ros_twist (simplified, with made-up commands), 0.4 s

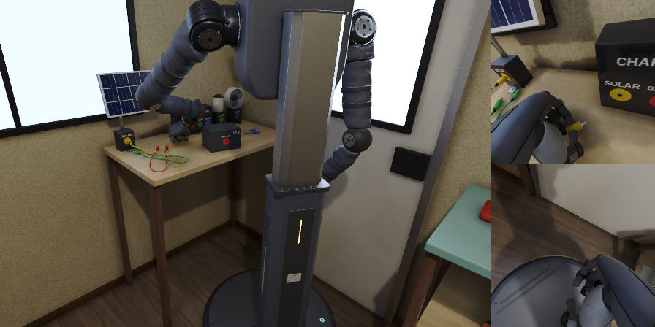R 161 -139 518, -16 61 -78, 27 -73 -63, 11, tips 18 29 106, 18 65 108, 6 43 74, -10 40 66, -22 39 59. L 585 287 804, 33 -13 -94, -31 -95 2, 0, tips 19 -36 105, 19 -56 106, 7 -44 71, -10 -40 63, -21 -39 56. Base. Camera -851 361 1319, 88 -25 -40, -25 -97 3

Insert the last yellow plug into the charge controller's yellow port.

right_twist: {linear: {x: 0.000, y: 0.000, z: 0.000}, angular: {x: 0.00, y: 0.00, z: 0.00}}
right_gripper: {position: 0.011}
right_thumb: {thumb_x: 0.000, thumb_y: 0.000, thumb_z: 0.000}
right_index: {index_x: 0.000, index_y: 0.000, index_z: 0.000}
right_middle: {middle_x: 0.000, middle_y: 0.000, middle_z: 0.000}
right_ring: {ring_x: 0.000, ring_y: 0.000, ring_z: 0.000}
right_little: {little_x: 0.000, little_y: 0.000, little_z: 0.000}
left_twist: {linear: {x: 0.015, y: -0.037, z: 0.036}, angular: {x: -0.32, y: -0.07, z: 0.52}}
left_gripper: {position: 0.000}
left_thumb: {thumb_x: -0.005, thumb_y: 0.028, thumb_z: 0.027}
left_index: {index_x: -0.006, index_y: -0.022, index_z: 0.028}
left_middle: {middle_x: 0.000, middle_y: 0.000, middle_z: -0.010}
left_ring: {ring_x: 0.000, ring_y: 0.000, ring_z: -0.007}
left_little: {little_x: -0.001, little_y: 0.000, little_z: -0.004}
cmd_vel: {linear: {x: 0.000, y: 0.000}, angular: {z: 0.000}}
